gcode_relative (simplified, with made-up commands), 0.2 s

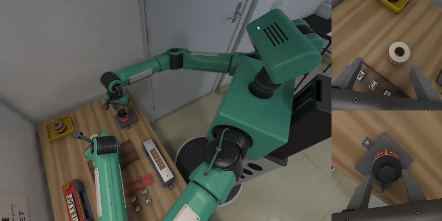R 602 162 105, 0 2 -100, 93 37 0, 50. L 573 393 141, 64 -2 -77, -2 -100 0, 81. Base. Camera 171 471 823, 25 -49 -83, -88 -48 1

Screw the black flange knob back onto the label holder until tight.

T1 G91 G1 X-0.8 Y-15.4 Z17.4 A1.7 B-3.9 C-0.1 S55.9
